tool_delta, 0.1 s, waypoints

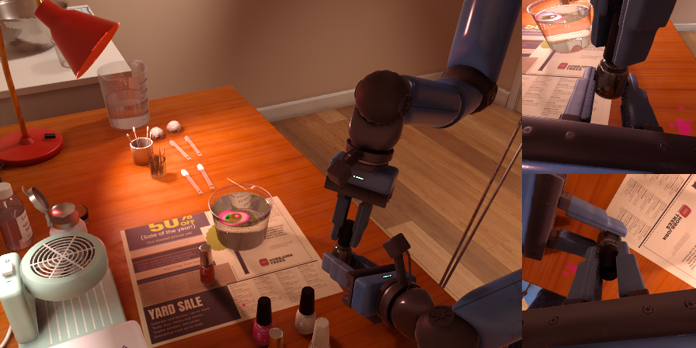R 136 514 615, -15 98 -15, -89 -7 45, 21. L 128 566 608, -47 24 85, 88 22 42, 32. Camera 1362, 0 55 84, 100 0 0

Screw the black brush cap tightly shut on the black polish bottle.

R499501500501500510515 L501501500500501500489
